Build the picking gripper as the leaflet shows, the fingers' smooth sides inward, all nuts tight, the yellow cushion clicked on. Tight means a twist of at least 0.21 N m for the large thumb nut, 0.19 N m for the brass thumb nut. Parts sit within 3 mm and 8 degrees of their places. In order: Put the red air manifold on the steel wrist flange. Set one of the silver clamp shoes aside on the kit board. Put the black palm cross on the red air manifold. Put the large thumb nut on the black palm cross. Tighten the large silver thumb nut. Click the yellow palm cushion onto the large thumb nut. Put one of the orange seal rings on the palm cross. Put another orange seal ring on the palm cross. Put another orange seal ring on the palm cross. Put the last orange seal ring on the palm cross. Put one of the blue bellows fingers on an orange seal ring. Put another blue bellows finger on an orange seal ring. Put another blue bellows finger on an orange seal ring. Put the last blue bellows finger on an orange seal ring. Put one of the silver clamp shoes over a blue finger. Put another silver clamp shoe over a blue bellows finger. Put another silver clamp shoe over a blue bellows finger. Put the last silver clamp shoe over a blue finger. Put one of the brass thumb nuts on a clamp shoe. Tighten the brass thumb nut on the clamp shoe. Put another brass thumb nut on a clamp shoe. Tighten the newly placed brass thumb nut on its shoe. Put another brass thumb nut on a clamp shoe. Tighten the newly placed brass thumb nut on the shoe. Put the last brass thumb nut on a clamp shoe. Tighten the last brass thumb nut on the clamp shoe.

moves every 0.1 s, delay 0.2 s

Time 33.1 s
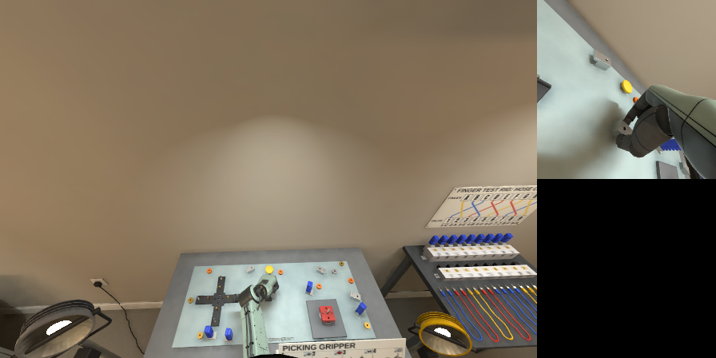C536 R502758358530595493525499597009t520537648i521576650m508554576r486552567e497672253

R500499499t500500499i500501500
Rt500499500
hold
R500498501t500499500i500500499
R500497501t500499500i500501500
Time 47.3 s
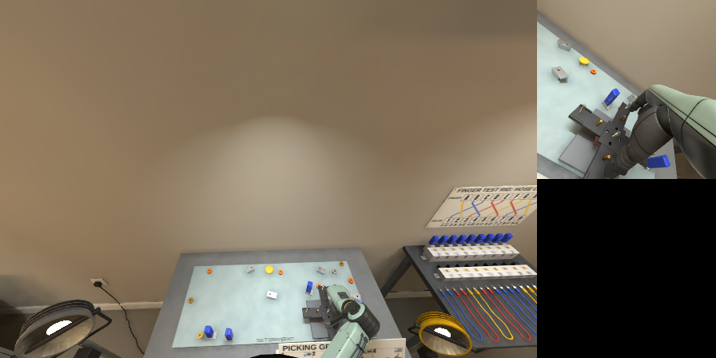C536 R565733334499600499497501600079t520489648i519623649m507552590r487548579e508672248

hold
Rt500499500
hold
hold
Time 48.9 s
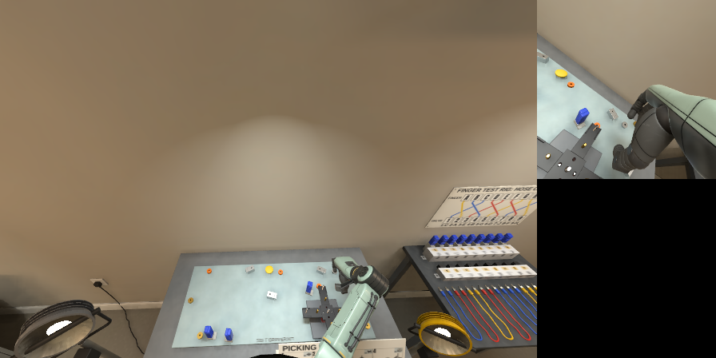C536 R576715357499600499494501600035t520518639i521592636m507552590r487548579e524666267

R519503540t500502498
R517504537501499499500t500499500i500499500
R515507532t501500500
R513510526502499499500t500501500i500498500
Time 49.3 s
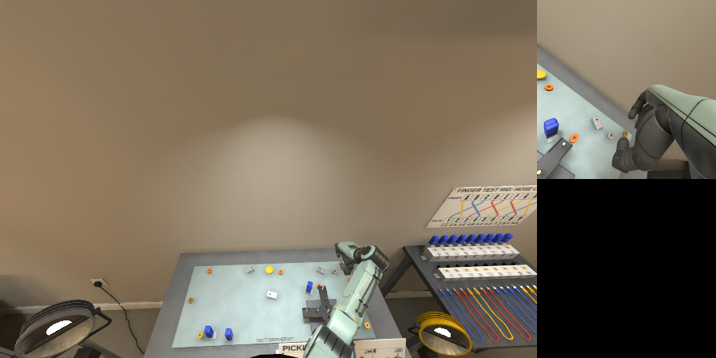C536 R585715376500600499491501600026t522525629i522587630m507552590r487548579e536656282

R509512519i500499500
R505514511t500501500
R502512505t500501500
R501507501
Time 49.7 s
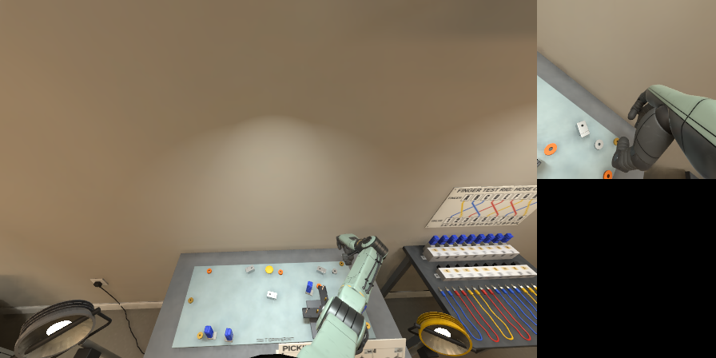C536 R591719388500600499490501599025t522525629i522586630m507552590r487548579e545645294

hold
R500500499500500500500
hold
hold
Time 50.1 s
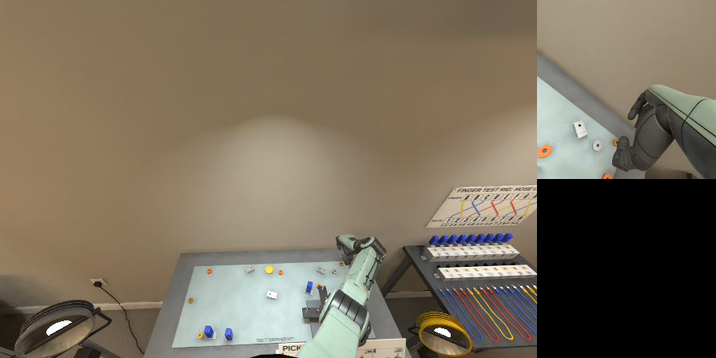C536 R592722389500600500490500600024t522526629i522586630m507552590r487548579e546643296

R500502500
R499506500e499506499
R499512500e499514499
R500518499e499520499
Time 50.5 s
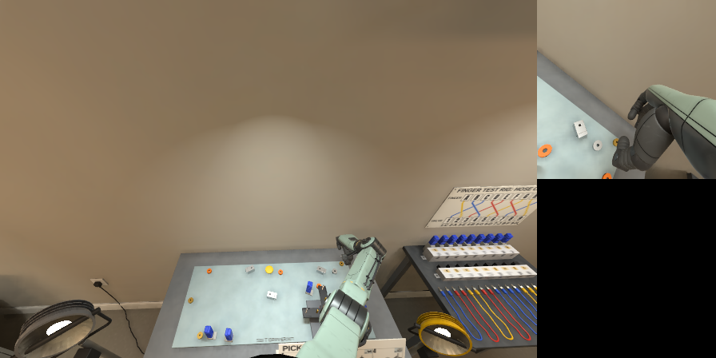C536 R591722389500600500490500599024t522526629i522586630m507552590r487548579e546643296

R501523500e500520500
R500527500e501519502
R500524500e501519501
R500520500e500520500
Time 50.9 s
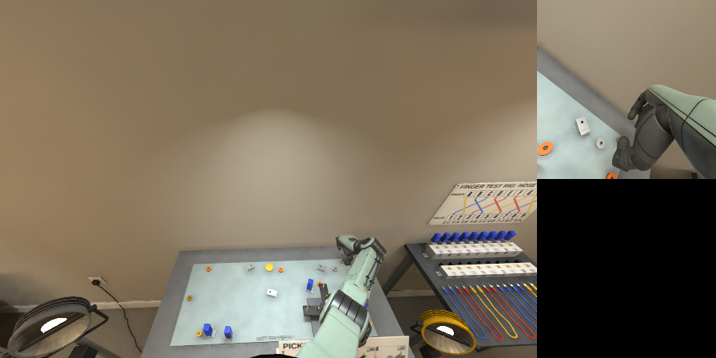C536 R592723389500600500490500600024t522526629i522586630m507552590r487548579e546643296

R500519500e500521500
R500520500e499521500
R500521500e499521500
R500521500e500521500
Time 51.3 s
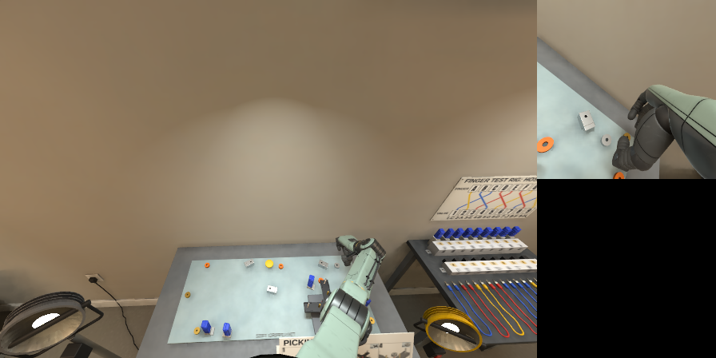C536 R592724389500600500490500599024t522526629i522586630m507552590r487548579e546642296

R500520500e499521500
R500519500e499521500
R499520500e499521500
R499521500e500521500
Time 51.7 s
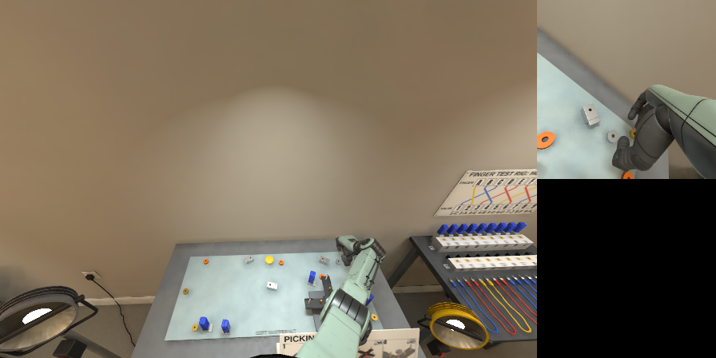C536 R591724389500600500490500599024t522526629i522586630m507552590r487548579e546642296

R500519500e499522499
R500513500e498522498
R500506500e499513498
hold
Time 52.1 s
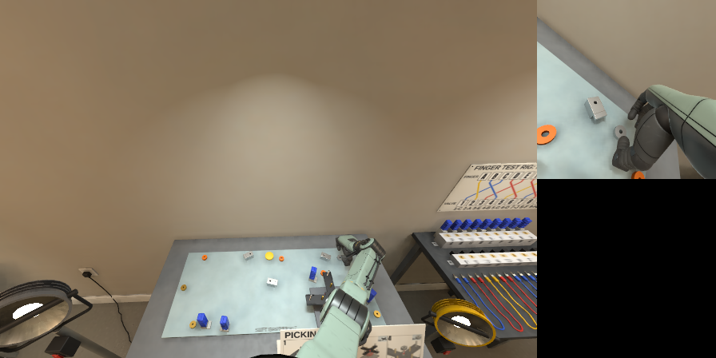C536 R591723389500600500490500599024t522526629i522586630m507552590r487548579e546642296

hold
hold
hold
R500507500
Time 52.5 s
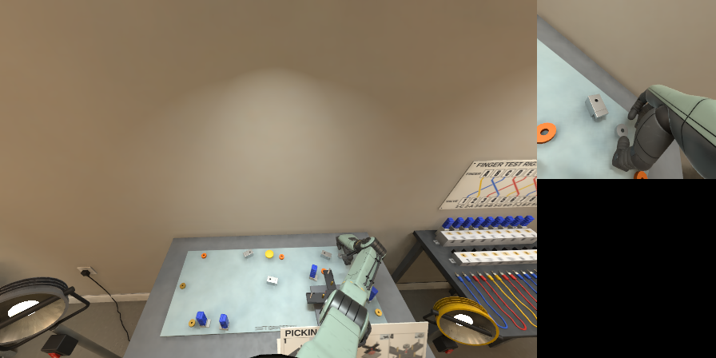C536 R591722389500600500490500599024t522526629i522586630m507552590r487548579e546643296

R500514500
R500515500
R501511501
hold
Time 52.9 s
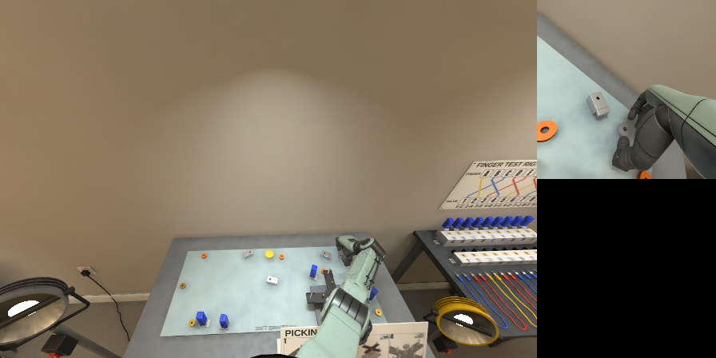C536 R591725389500600500490500599024t522526629i522586630m507552590r487548579e547641297

R500502500
Ri500501500
hold
Rt500502500i500498500
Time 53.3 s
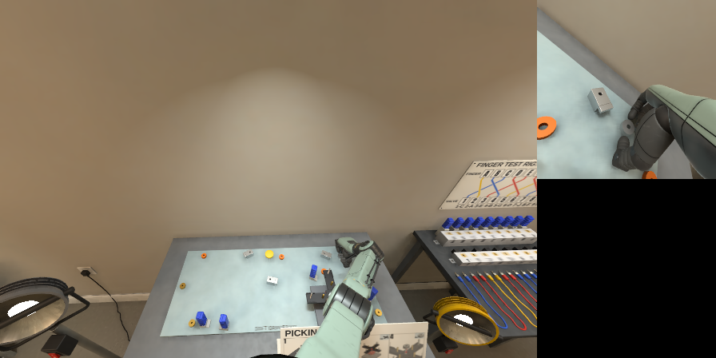C536 R592728389500600500490500599024t522526629i522586630m507552590r487548579e548639299

Rt500505500i500495500
hold
Ri500496501
Rt500502500i500496501
Ri500495500
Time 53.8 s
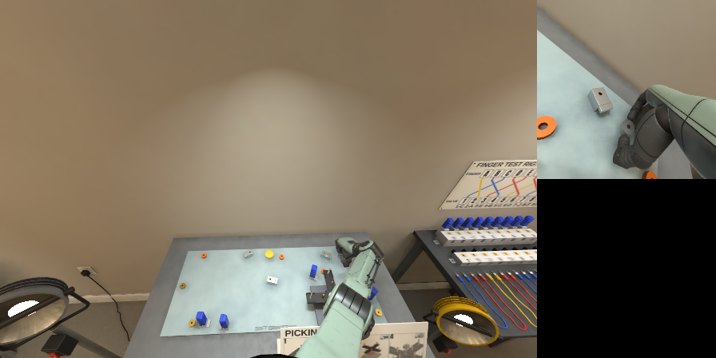C536 R592728389500600500490500599018t522530629i523582630m507552590r487548579e548639299

Rt500502500i501495500
Rt500503500i501495500
Rt500504500i501495500
Rt500500499i500499499
